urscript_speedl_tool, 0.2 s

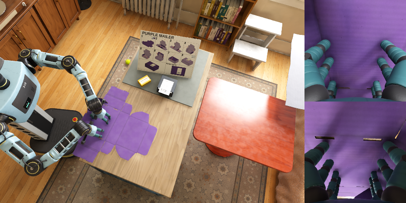R -316 1289 384, 9 97 22, -94 1 33, 92, tips 18 -52 131, 19 55 130, -19 51 131, -19 -51 131. L -281 1293 477, 0 100 0, 94 0 -34, 85, tips 19 51 131, 19 -50 131, -19 -50 131, -19 51 131. Base. Camera 2094, 4 90 43, 100 -5 0

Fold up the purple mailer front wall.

speedl(in_tool([0.000, 0.000, 0.000, 0.00, 0.00, 0.00]), a=5) # right
rq_move(80) # right
set_thumb([0.005, 0.008, 0.002]) # right
set_index([0.000, -0.005, -0.001]) # right
set_middle([0.000, 0.000, 0.000]) # right
set_ring([0.000, 0.000, 0.000]) # right
speedl(in_tool([0.000, 0.000, 0.000, 0.00, 0.00, 0.00]), a=5) # left
rq_move(59) # left
set_thumb([0.000, 0.000, 0.000]) # left
set_index([0.000, 0.000, 0.000]) # left
set_middle([0.000, 0.000, 0.000]) # left
set_ring([0.000, 0.000, 0.000]) # left
set_base([0.000, 0.000, 0.00])
